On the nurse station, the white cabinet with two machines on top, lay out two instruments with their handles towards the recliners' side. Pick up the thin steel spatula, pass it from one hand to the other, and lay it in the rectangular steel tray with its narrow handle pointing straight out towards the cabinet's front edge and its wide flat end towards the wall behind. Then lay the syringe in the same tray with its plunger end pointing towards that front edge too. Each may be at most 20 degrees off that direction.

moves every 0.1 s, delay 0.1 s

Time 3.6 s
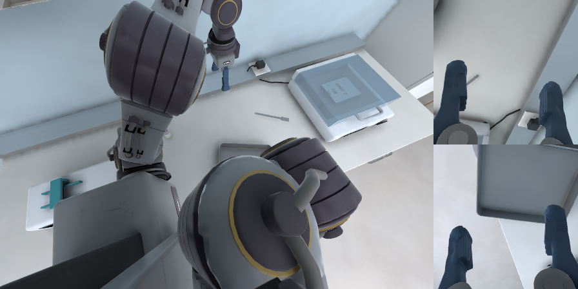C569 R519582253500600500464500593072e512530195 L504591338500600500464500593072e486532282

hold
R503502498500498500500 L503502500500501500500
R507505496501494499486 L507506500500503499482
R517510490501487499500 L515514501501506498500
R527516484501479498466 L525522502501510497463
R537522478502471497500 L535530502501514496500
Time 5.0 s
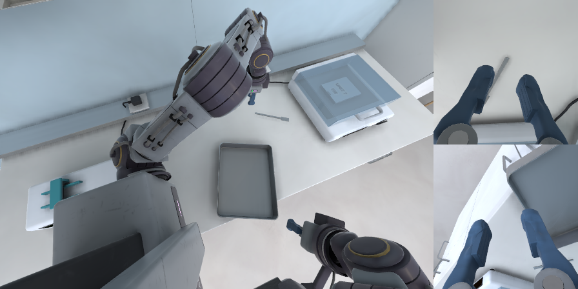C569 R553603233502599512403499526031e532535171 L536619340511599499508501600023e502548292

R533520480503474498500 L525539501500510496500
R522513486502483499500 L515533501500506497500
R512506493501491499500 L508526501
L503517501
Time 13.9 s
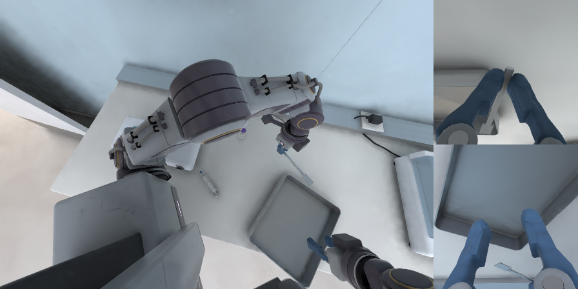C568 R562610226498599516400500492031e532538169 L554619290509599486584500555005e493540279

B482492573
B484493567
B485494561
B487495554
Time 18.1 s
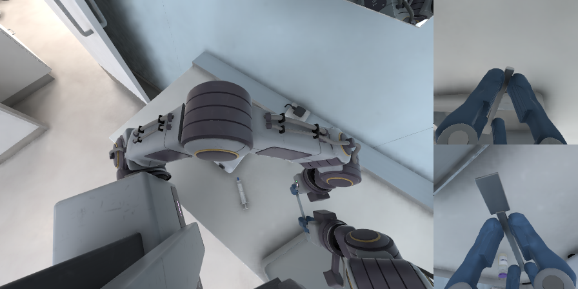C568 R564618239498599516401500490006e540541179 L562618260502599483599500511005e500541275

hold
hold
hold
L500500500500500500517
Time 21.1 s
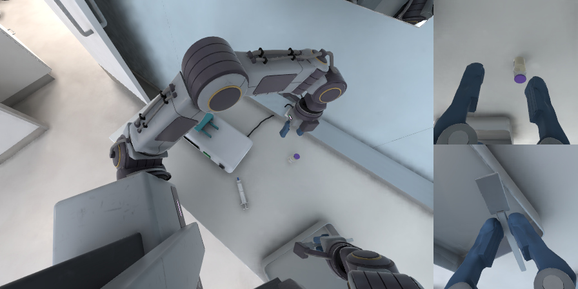C568 R573621224516599502488500599006e544545173 L562610305502599484599500512042e499543296

R507503485499543500500
R507503485500543500500
R507503485500543500500e501501504
R507503485500543500500e500500505
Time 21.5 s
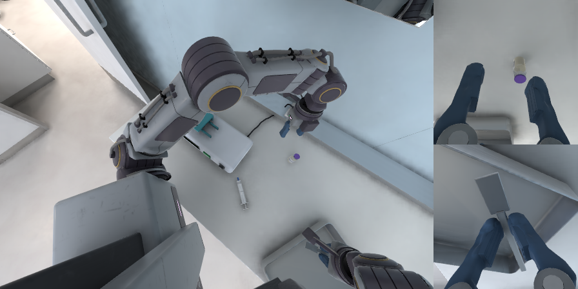C568 R576622218514599493546500589006e545546174 L562610305502599484599500512042e499543296

R507503486500543500500e499498506
R506502486500543500500e500500505
R507502486500543500500e499499505
R507502485499543500500
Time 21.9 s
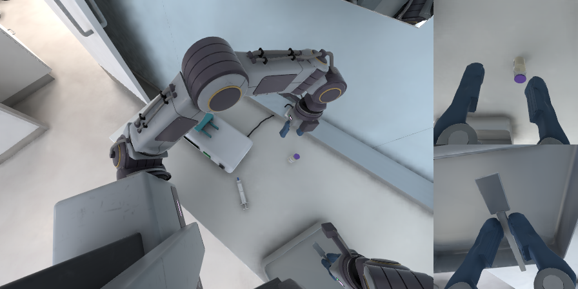C568 R578624213508599487584500554006e545546176 L562611305502599484599500512042e499543296

R507503486499543500500e501502502
R506503486500543499500e502503500
R506503486500543499500e503504498
R506503486500543500500e502503498
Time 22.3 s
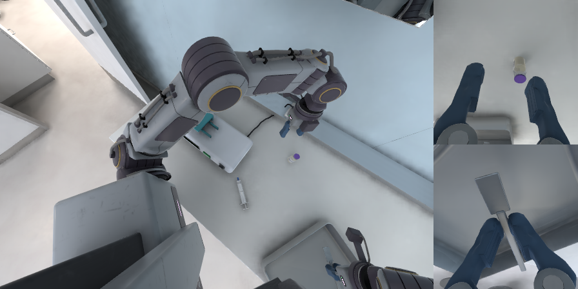C568 R580624208501599484599500512006e545547177 L562610305502599484599500512042e499543296

R507503486500543500500e503505497
R506506487500540500500
R505511488500535500500
R504517491500527500500
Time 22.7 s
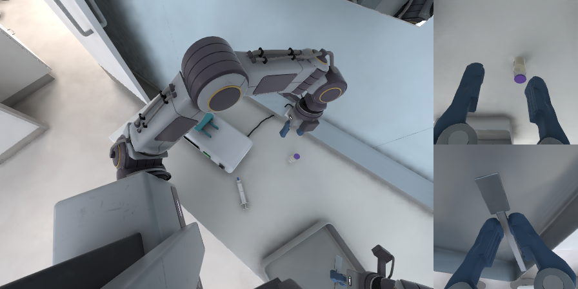C568 R582626203493599486590500456006e546548176 L562610305502599484599500512042e499543296

R503525494500518500500
R502528497500510500500
R501528499
R500522500500502499500
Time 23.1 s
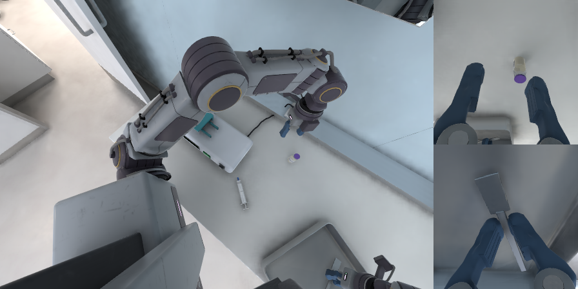C568 R583634201490599488579501438006e550554174 L562610305502599484599500512042e499543296

R500515500
R500508500
hold
hold
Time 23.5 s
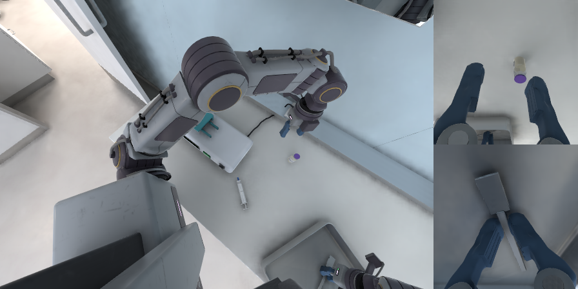C568 R583639201490599488578500437006e551557173 L562610305502599484599500512042e499543296

hold
R500500500500500500510
R500499500500500500504
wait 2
R500500500500500500510
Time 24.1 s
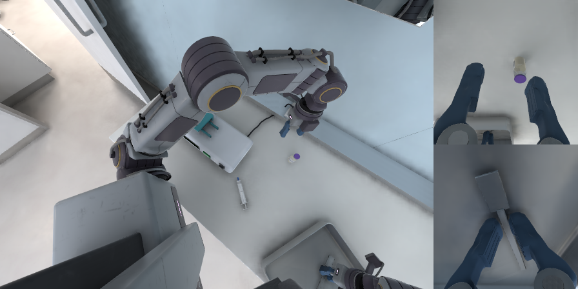C568 R584639201491599488578500437011e551557173 L562610305502599484599500512042e499543296

R500499500
R500497500500500500511
R500489500
R499481501
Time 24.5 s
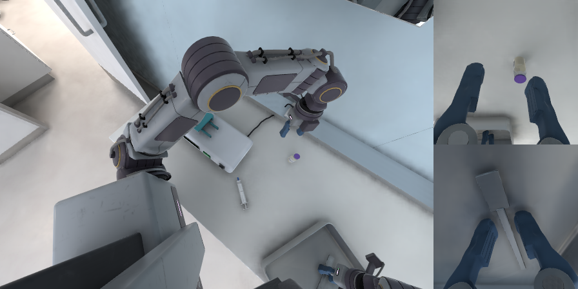C568 R584639201491599488578500437018e551557173 L562610305502599484599500512042e499543296

R497472503500498500500
R493467507500496500500
R484469516501493500500
R474476525501490500511
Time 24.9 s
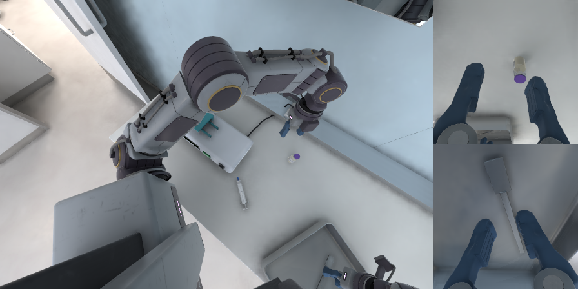C568 R583630202491599488579500439021e549552173 L562610305502599484599500512042e499543296

R464486534502485499500
R457493541502482499519
R453498545503480499500
R451500547503479499507
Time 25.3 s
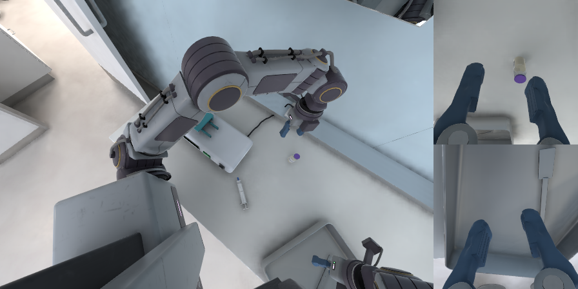C568 R574624210494599489586500449031e545547175 L562610305502599484599500512042e499543296

R450500547504479499500
R450500548504479500500
R450500548504480500500
R450500548504479501500
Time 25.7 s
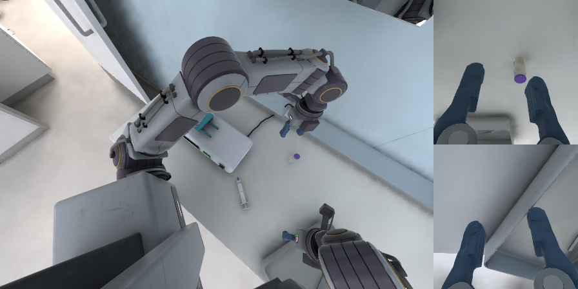C568 R555624228499600491597499475042e543544182 L562610304502599484599500512042e499543296

R449500548504479501500
R450501547504479501500
R451502546504480501500
R455505542504482501500
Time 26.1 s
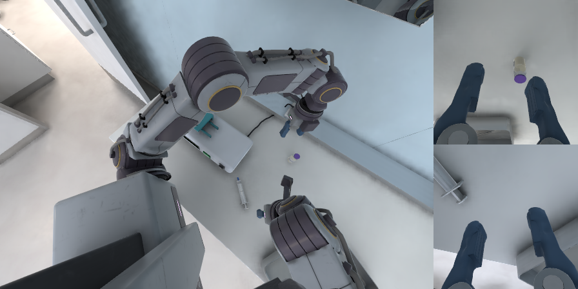C568 R538623245500600495600500500042e538543194 L562610305502599484599500512042e499543296

R463510535504485501500
R472515526503489501500
R483518516502493501500
R491517508
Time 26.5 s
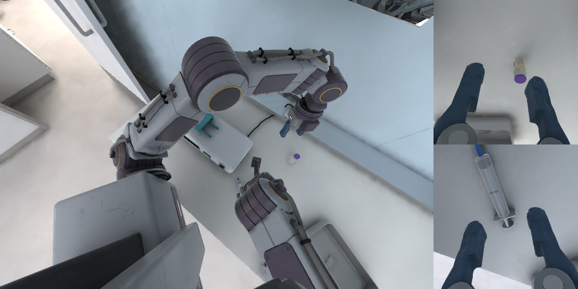C568 R525626257501600499598500519042e533545206 L562610305502599484599500512042e499543296

R497512504
hold
hold
R500501500
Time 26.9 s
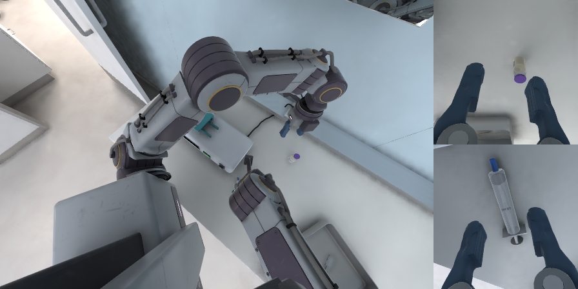C568 R522631259500600500598500522042e533547209 L562610305502599484599500512042e499543296

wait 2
R500502500
R500504500500500500497
R501509501
R501513501500500500494
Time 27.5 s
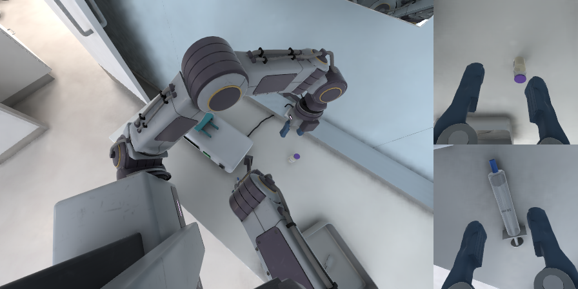C568 R522631259500600500598500521042e534548209 L562610305502599484599500512042e499543296

R500516502
R500517502
R500515502
R500512501
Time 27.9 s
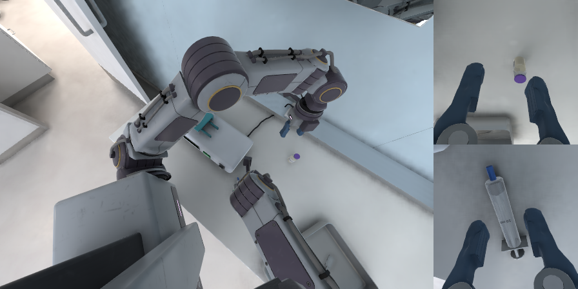C568 R522637260500600500598500521036e534551211 L562610305502599484599500512042e499543296

hold
R500503500
hold
R500500500500500500477
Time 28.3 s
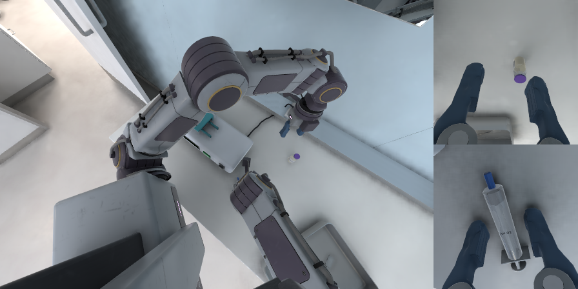C568 R522640260500600500598500521036e535553212 L562610305502599484599500512042e499543296

hold
hold
hold
hold
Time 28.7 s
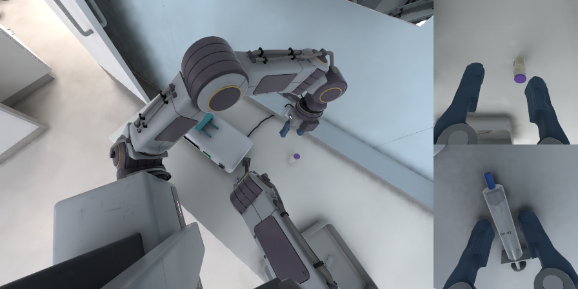C568 R522640260500600500598500521025e535553212 L562610305502599484599500512042e499543296

hold
R500500500500500500494
hold
hold
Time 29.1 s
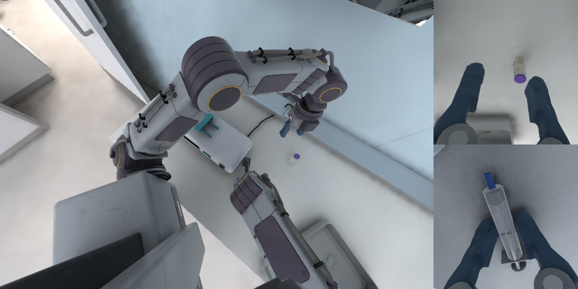C568 R522640260500600500598500521016e535553212 L562610305502599484599500512042e499543296

hold
R500495500
R501490499500501500500
R506484493500503500500
R511480486500506500500
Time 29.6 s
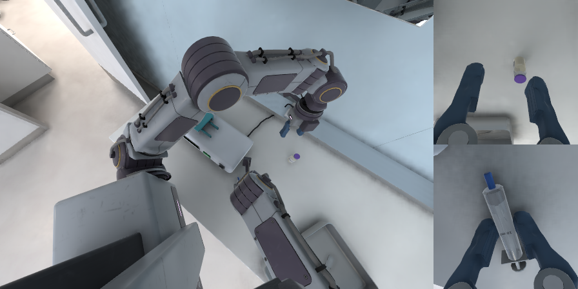C568 R523638260500600500598500521016e535552212 L562610305502599484599500512042e499543296

R520479475500511500500
R527480465500516500500
R534484456499520500500
R538486451499522500500
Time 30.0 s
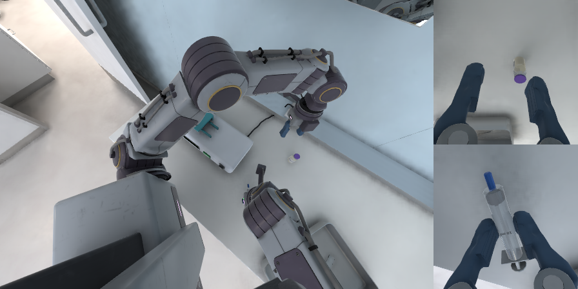C568 R528631253500600501600500510016e538547202 L562610305502599484599500512042e499543296

R540488449499523500500
R541489448499524500500
R540489448499524500500
R541489448499524500500
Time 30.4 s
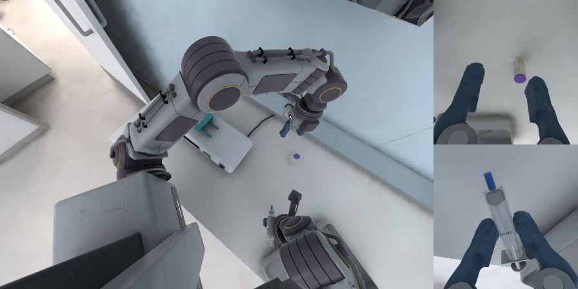C568 R544626234500600500598500480016e543545184 L562610305502599483599500512042e499543296

R541489448499523500500
R540490448499523500500
R537494452500522500500
R533499457500520500500
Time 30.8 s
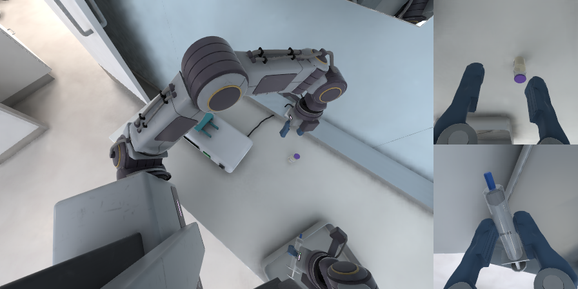C568 R557622216499600500589501454016e543545167 L562610305502599483599500512042e499543296

R526509466499516499500
R519519476499511499500
R511530486
R505534494
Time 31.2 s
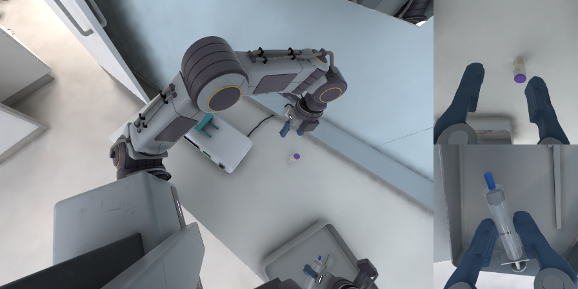C568 R565625206500600500580501439016e543548158 L562610305502599484599500512042e499543296

R502533498
R500527500
R500519500
R500511500
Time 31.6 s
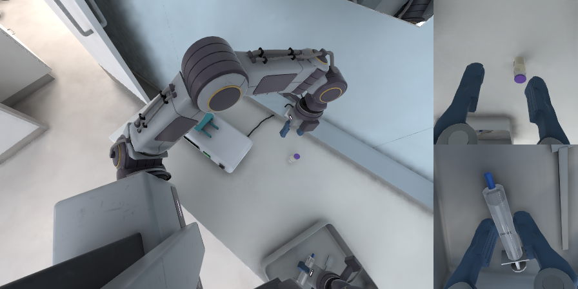C568 R567636204500600500578500438016e547553158 L562610305502599484599500512042e499543296

hold
hold
hold
R500500500500501500510
R500500500500500500507
